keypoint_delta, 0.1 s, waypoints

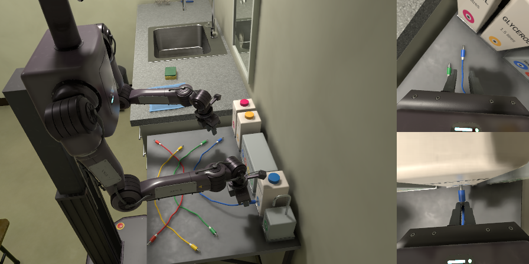R 133 996 698, 24 97 3, 12 0 -99, 6. L 17 949 1060, 19 97 17, 67 0 -74, 26. Base. Camera 1057, -3 67 74, 100 5 0

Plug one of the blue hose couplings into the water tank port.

R521496502504500494502500507 L500501500502500501502500501 B500500500
